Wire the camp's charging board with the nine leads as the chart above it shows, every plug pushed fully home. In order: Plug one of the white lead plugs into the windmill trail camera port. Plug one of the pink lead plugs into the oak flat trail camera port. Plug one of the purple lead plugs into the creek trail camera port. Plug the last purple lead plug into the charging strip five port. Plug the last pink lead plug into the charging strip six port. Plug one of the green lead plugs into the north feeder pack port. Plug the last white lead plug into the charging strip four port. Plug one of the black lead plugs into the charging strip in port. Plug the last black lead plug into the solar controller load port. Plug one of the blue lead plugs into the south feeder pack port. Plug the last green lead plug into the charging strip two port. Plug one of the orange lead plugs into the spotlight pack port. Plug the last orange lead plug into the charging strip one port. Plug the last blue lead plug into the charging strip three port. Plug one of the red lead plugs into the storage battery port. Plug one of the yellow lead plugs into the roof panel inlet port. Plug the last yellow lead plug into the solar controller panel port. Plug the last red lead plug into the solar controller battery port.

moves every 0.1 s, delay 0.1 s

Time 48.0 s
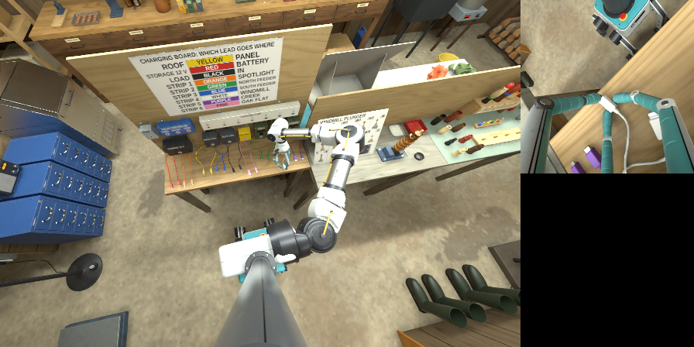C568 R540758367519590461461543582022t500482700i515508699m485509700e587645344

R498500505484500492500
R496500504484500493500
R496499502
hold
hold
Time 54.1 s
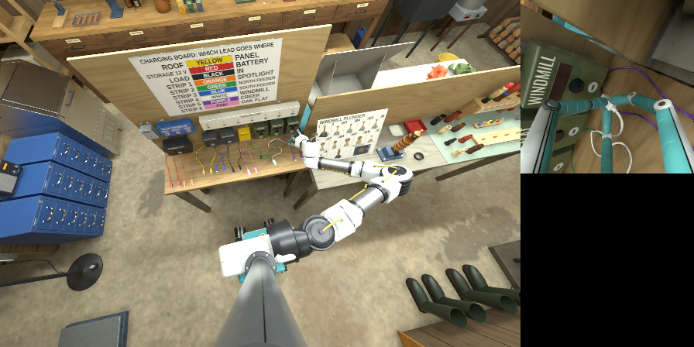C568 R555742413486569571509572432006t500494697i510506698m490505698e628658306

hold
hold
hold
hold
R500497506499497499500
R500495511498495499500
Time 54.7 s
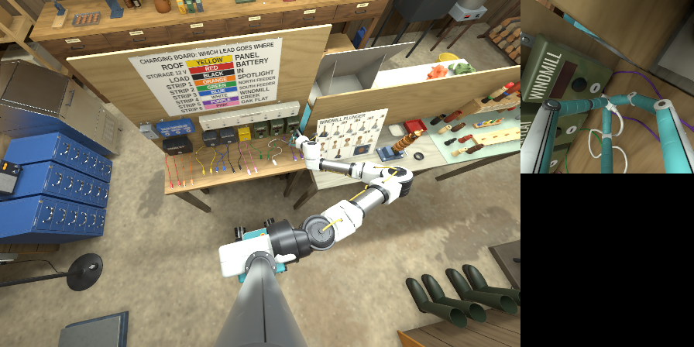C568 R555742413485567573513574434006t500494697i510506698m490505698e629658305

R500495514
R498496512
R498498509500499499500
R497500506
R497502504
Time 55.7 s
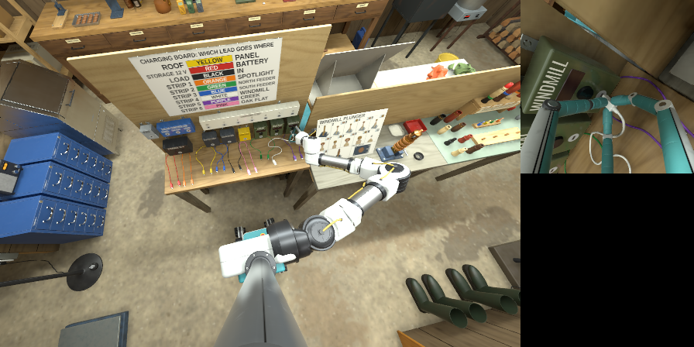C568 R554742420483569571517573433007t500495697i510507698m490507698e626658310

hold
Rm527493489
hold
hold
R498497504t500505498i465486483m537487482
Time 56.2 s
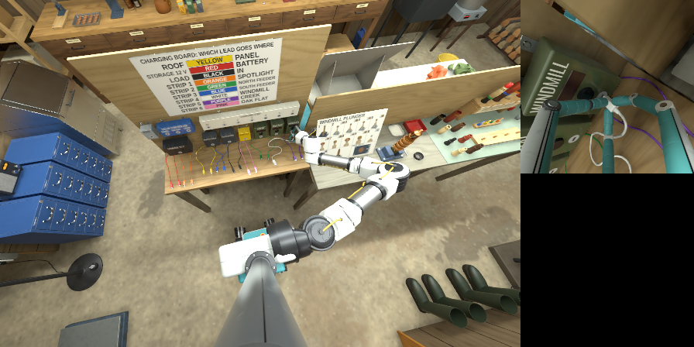C568 R554742421483569570517572433008t500495697i509509698m490508698e626658310

R498496504t500506497i464485481m538486481
R498495504
Ri467487484m535488483
R497496505t500503499i467488484m536489483
R497496506
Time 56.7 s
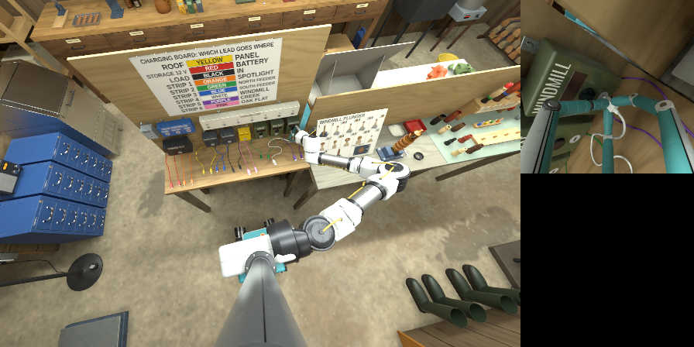C568 R554742421483569570517572433006t500497696i509508697m490508698e626658310

R497496507
R497496507t500502500m536489483
R497496508
R497496508t500501500
Ri466487484m536489483
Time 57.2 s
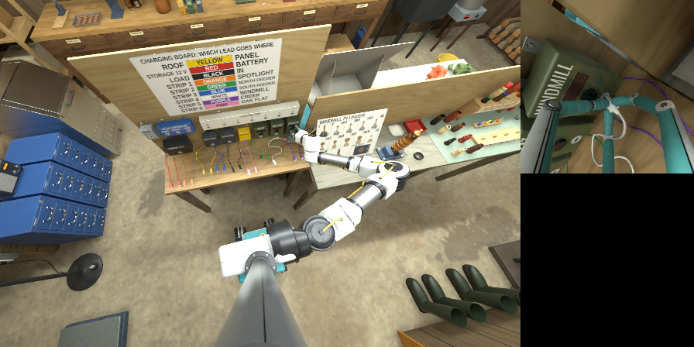C568 R553741422483569570517572433006t500497696i509509697m490508698e625657312

R498497506
hold
hold
R499497503t500501500i482493493m519494493
R499497501t500499500i500500501m500500501
R499497500i501500500m499500500
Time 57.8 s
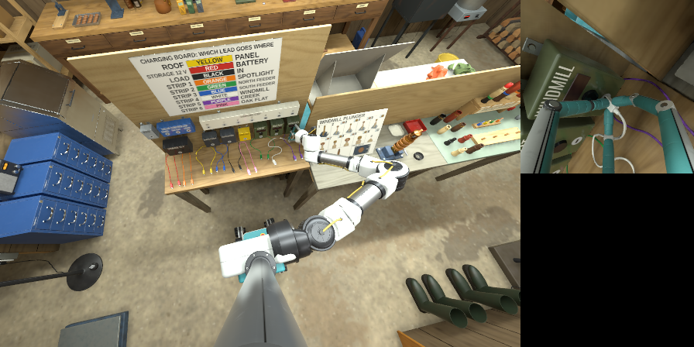C568 R554741422483569570517572433007t500497696i509510698m489509698e625657312

R499497498t500498500i501500500m499500500
R500498497t500497500i501500499m499501499
R500497495t500497500i501501499m499501499
R500494493t500497500i502501499m498502499
R500491491500501501500t500500501i500501500m501500500
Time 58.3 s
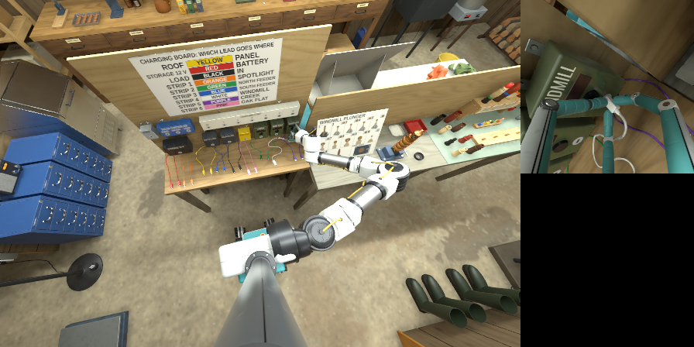C568 R554741421483569571517573433014t500494696i512511697m487510698e626657310

R497485486497504503500t500500501i498499500
R493482481494509507500t500495501i499498501m501498501
R485480476488517512500t500492502i501497502m500498501
R477483472482525517500t500492502m499498501
R467488471476535521500i502499501e485486524
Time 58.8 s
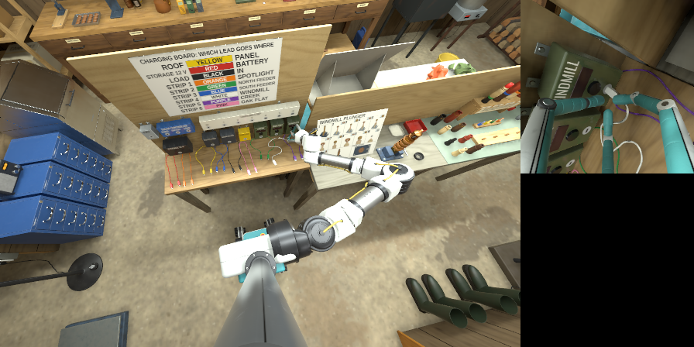C568 R551735415485573567502568427017t500487698i513509699m487509699e627656308

R460494471472543524500
R456499472470549523500t500499500
R454501472469552520500
R454502471470555517500e457486546
R454503471471557513500m499500500e452486546
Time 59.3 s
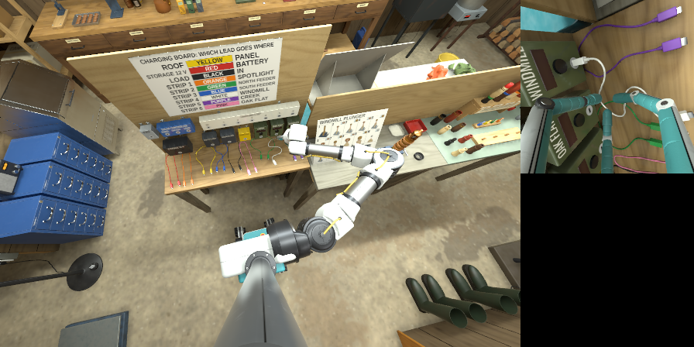C568 R535736401494592539432525431020t500484699i514508699m486508699e615650324

R455503470472559509500e448487544
R455503471474560505500
R455504470475560501500
R454506471477561497500
R454509470478561493500e437501534
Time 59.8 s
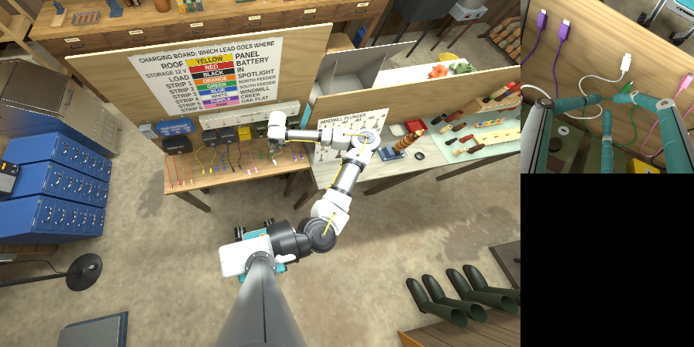C568 R520737389504600508400504492020t500484699i514508699m485508699e598645338

R455513470479561489500e436505531
R454517471481560485500e433507527
R456522472483559481500
R459523475485553479500
R464521478488546480500
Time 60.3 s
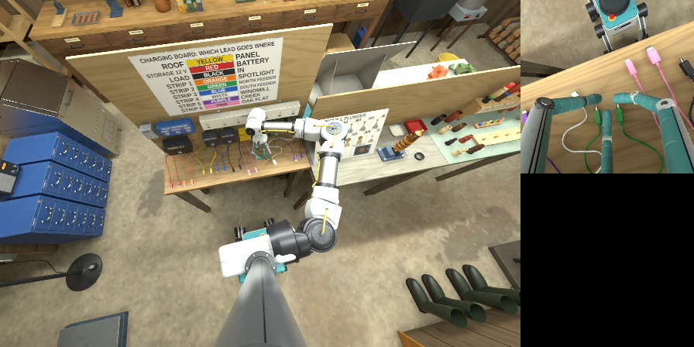C568 R502745374514594470435532569020t500484699i514508699m485508699e567648351

R472517482491535483500
R480512487494524487500
R489507491497514492500
R494503495
hold
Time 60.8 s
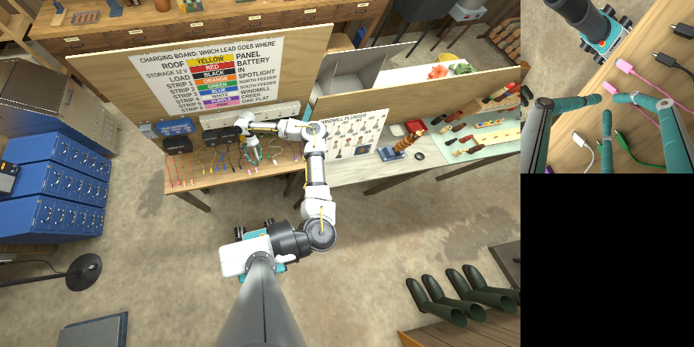C568 R495749369517588456467547582020t500484699i514508699m485508699e556653353

hold
hold
R498504494498501500500
R497509490497501499500
R495513486495501499500
R495514486495501499500
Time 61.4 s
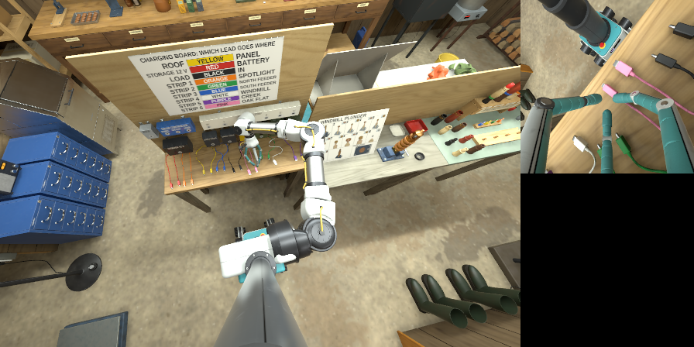C568 R494751367517587455469549582020t500484699i514508699m485508699e555654354

R496515489
R498515493498501499500
R499512497
R499508498t500502500i498499500m502499500
Ri497498499m503498499
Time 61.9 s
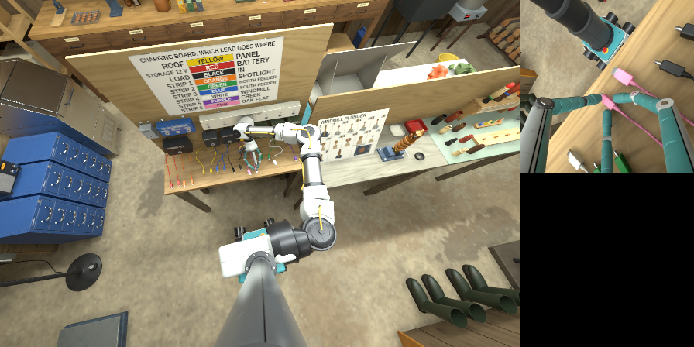C568 R493757364518585450471553580020t500484699i514508699m485508699e552660353

Rt500508497i489494496m511494496
Rt500514495i481490493m519490493
Rt500518493i477487490m523488490
Rt500515495
R499500498500499500500t500512496i478490490
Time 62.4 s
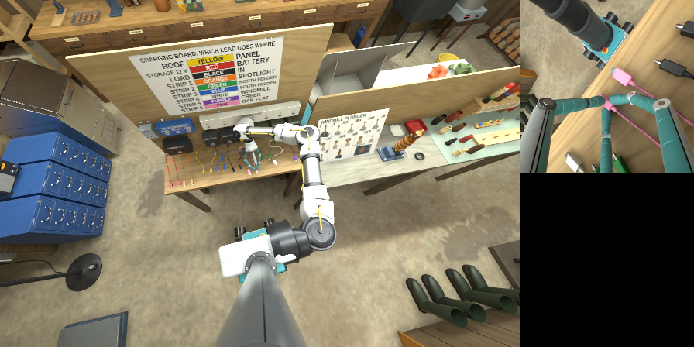C568 R493757364518585450471553580008t500490697i510504698m489504698e552660354

R497501498500495500500i477491490m523491490
R495501496499489499500
R491501495496482498500t500510497
R488502493494477497500
R487502493494476496500i476492490m524492490e457507497
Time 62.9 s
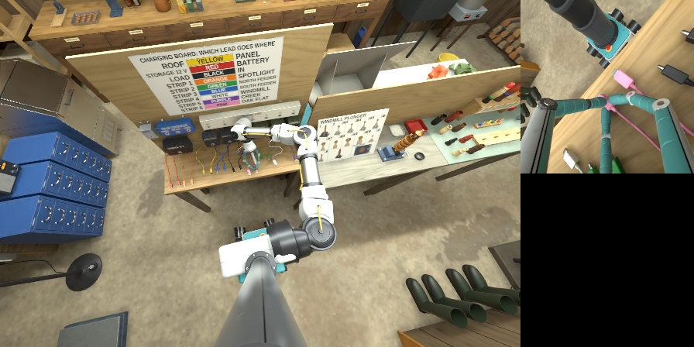C568 R492757363523584451464555576007t500493696i510504698m489504698e547661354

R499499499500500500500
hold
Rt500508498i475493490m525493490
hold
hold
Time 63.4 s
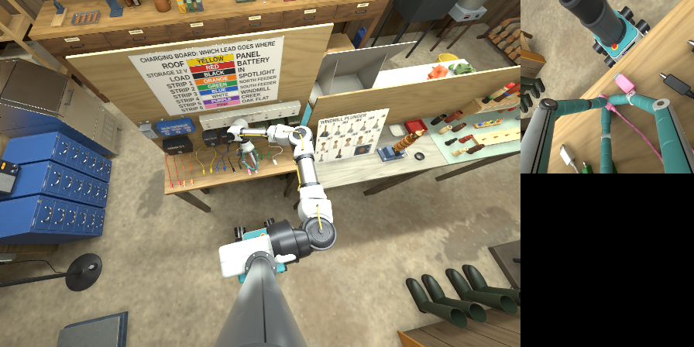C568 R492757363527582450460557572006t500493696i510504698m490504698e545662354

Rt500506498i476494490m524494490
R500498498i474493489m526493489
R500496496
R501492493i473493488
R501488492t500505499m527493489
R500486493
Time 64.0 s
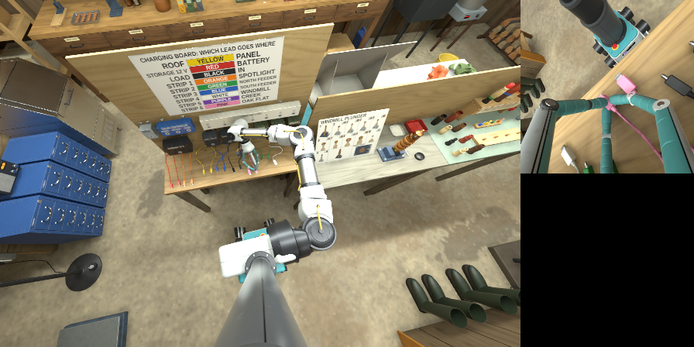C568 R492756362527582450460557572006t500494696i510505698m490505698e546661353

R500487494t500504499i473494488m526494489
R500491496
Rt500503499m527494489
R500497498
Rm527495489
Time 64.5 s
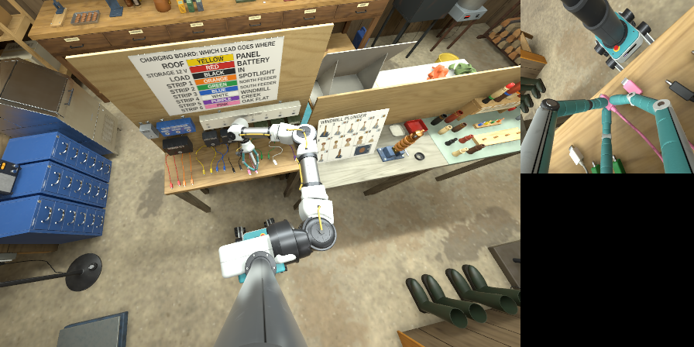C568 R493753360527583451459556572006t500495696i509505698m490505698e548658354

Rt500502500i474495489
hold
R500498499500499500500i473495489
R502494501501495503500t500502500m527495489
R505489505502489507500t500501500
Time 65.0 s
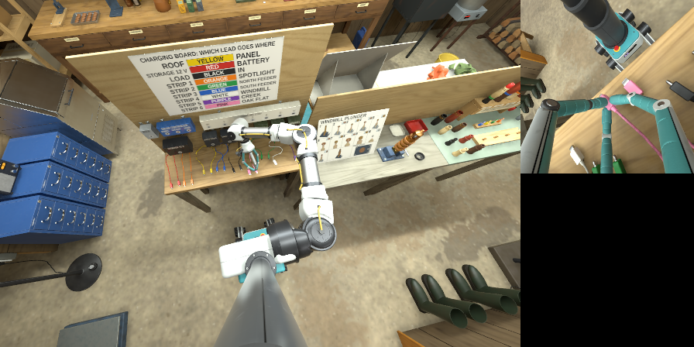C568 R493752360527583450459556572006t500494697i510505698m490505698e548658354

R512481510504479513500
R518474516506468519500m527496489e539480497
R524469522509456523500i473495488e550475494
R529468526511447525500
R530472528513441523500
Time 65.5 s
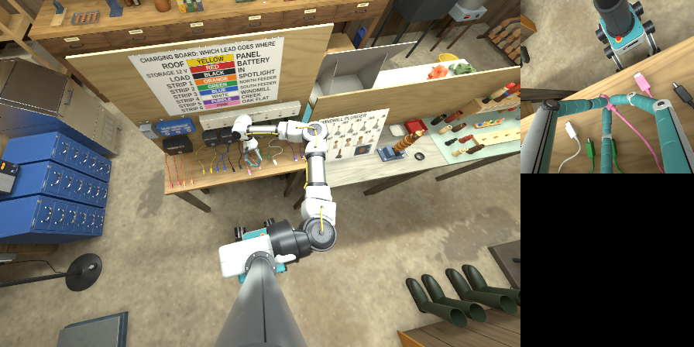C568 R499745367524591467424538552006t500494697i510505698m490505698e564651352

R532479529515437520500
R531487530518435515500t500501500e563494479
R531492530520435511500t500500501e561498476
R530496530522435506500e559501474
R530500529523435501500e557505471
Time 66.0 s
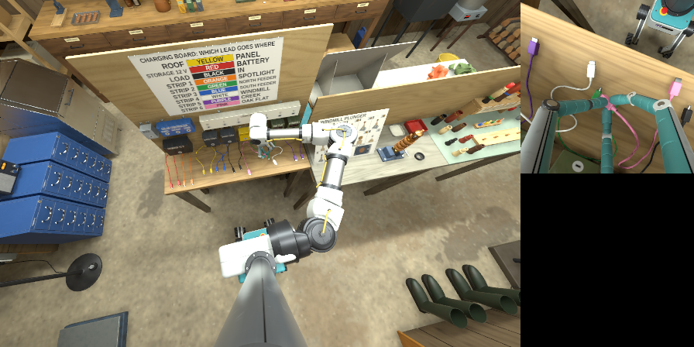C568 R511739383512599506404513477006t500494697i510505698m490505698e588648344

R529502529526436495500t500500499
R530503529528437491500
R529504529529439486500
R529504528530441482500
R527505525529448480500e540514465
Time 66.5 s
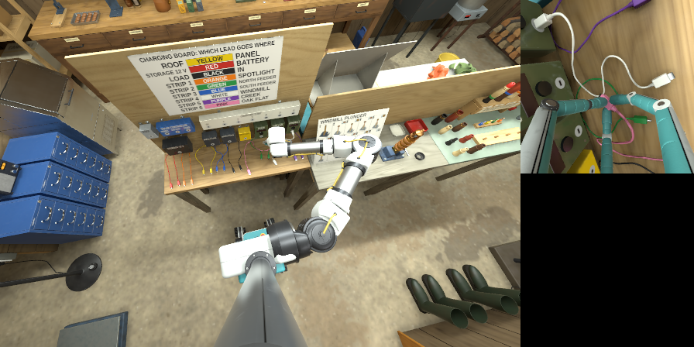C568 R521739397499591541448535422006t500494696i510505698m490505698e604651334

R524505521527456480500e534513468
R518504515522467483500e524509476
R512503510517477487500
R506501505510487492500
hold
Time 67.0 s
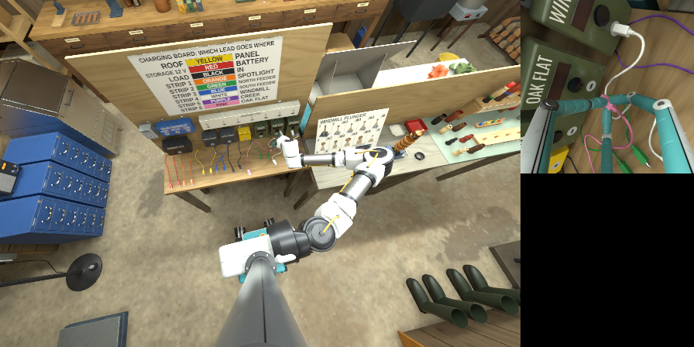C568 R529741407488574566507567426006t500494696i510505698m490505698e615656324

R500499500
R500499500501499500500
hold
hold
hold
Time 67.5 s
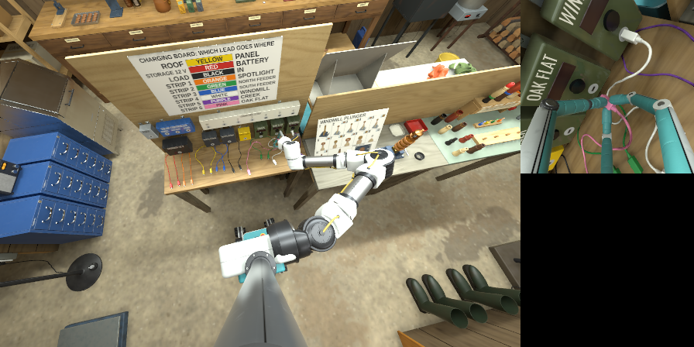C568 R530741408486572568514570430006t500494696i510505698m490505698e616656323

R499495504496499499500
R499492510493499499500
R498492513493499499500
R497495512
R497498508m528495488
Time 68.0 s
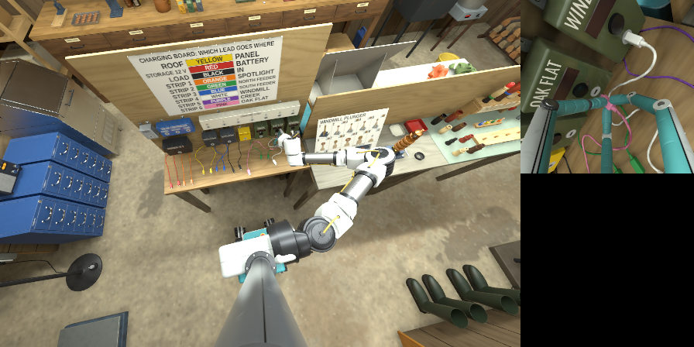C568 R530740411486575564515566426006t500494696i510505698m490505698e615654324

R497500505
R497502503
R496502502
R497501502
R498499503
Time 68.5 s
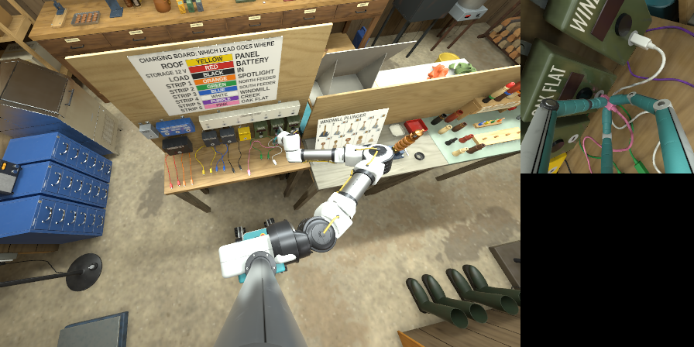C568 R529741413486577563515564425007t500493696i510505698m490505698e613653326

R498499505
R499498505
hold
hold
Rt500501500m527493488
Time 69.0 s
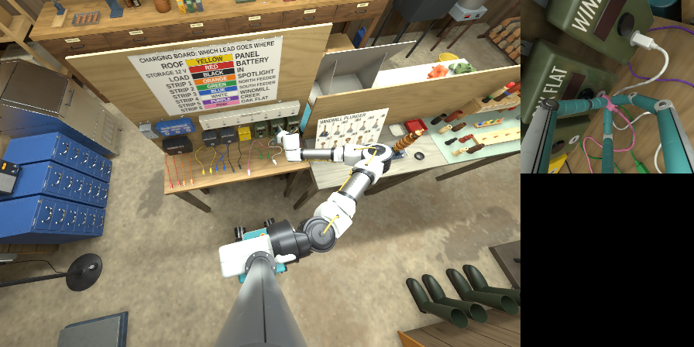C568 R529741415486577563515564425008t500494696i510507698m490507698e613653327

R499498503
hold
hold
Rt500504499i463487481m536487482
R499498503t500505499i461486480m538486481
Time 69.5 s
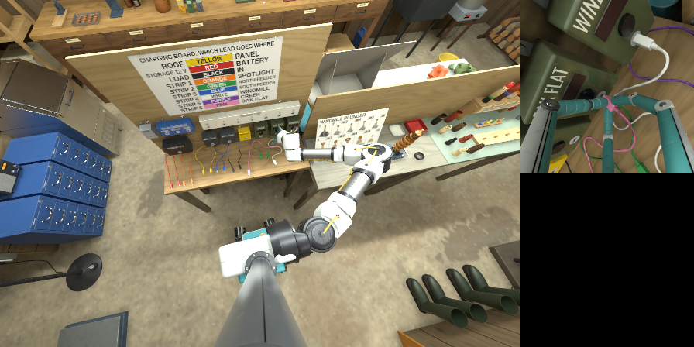C568 R529741415486577563515564425007t500495696i510508698m490508698e612653327

Ri463487481m537487481
R499499504i465489483m535489483
R499499505
R498499506
R498499507
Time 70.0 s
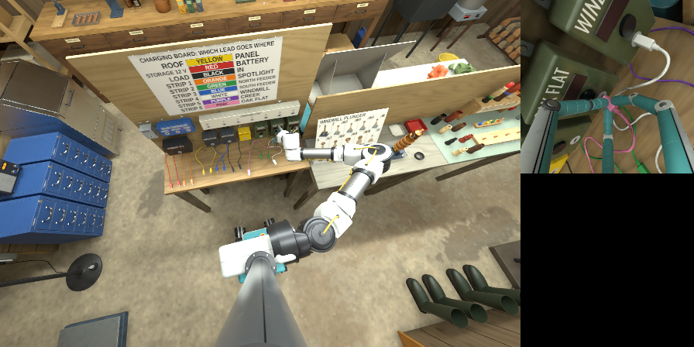C568 R528740415486577563515564425007t500496696i509508698m490508698e612653328

R498498508t500503499
R498498508i464488483m536489483
R498498509
Rt500501500
hold
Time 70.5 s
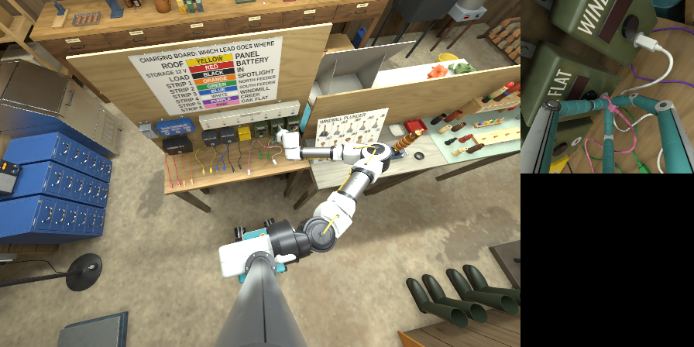C568 R528740417486577562515564425007t500497696i509509698m490509698e612653329

Ri464488482m536488482
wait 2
R499498502i481494493m519494493
R500498500t500499500i500499500m500500501
R500498499i501500500m499500500
R500498498t500498500i501500500m499500500
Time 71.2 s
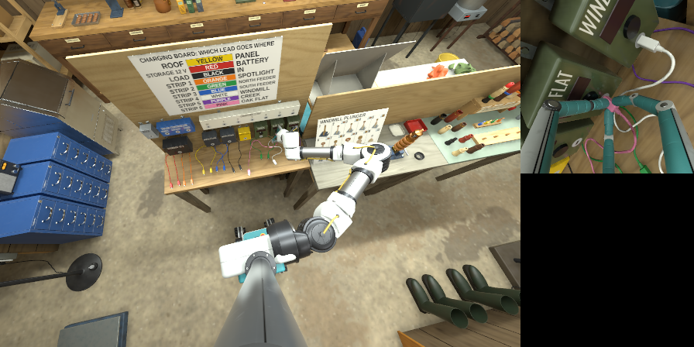C568 R528740417486577563515564425009t500496696i511510698m489510699e612653328

R500499497t500497500i501501500m499501499
R500498496t500497500i502501500
R500495493t500497500m499501499
R501491490i501501500
R504485486498504503500i499500500
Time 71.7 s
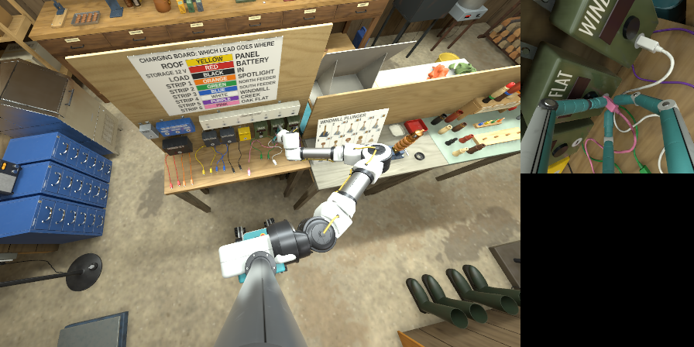C568 R529740415486577563515564425015t500493696i513511698m487511698e612653327

R508481483496509507500t500491503i501497501m498498502
R513480481491518513500t500494503i500497500m499498501
R518482481487528518500t500502500i493493497m507494498
R522487482482538523500t500498501i501500500m499500500
R524491485479546525500m499500501e510493488
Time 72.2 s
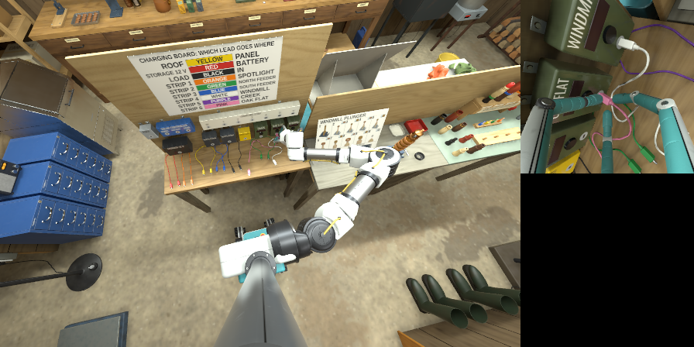C568 R533734409487580559495559419016t500487699i512507698m486508698e617651322

R526495487478551526500e507492491
R526498488477555525500i502501501
R526500489478557523500
R527503488478558520500
R527504489478559517500
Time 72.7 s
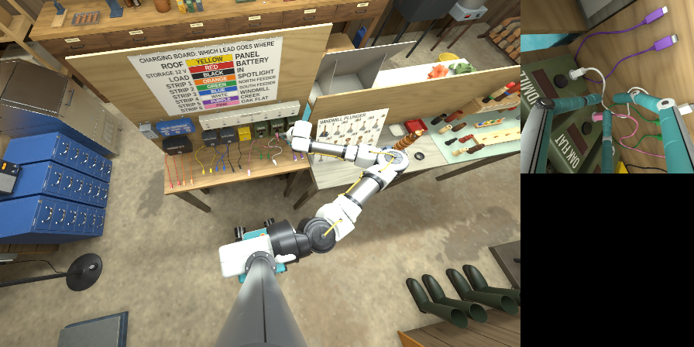C568 R543733403491591541426522436021t500484699i515509699m485508699e620649318

R527504490479560514500e497497503
R526506490480561511500e496497505
R526508490481562509500e494495506
R526512490481563506500
R527515491482563503500
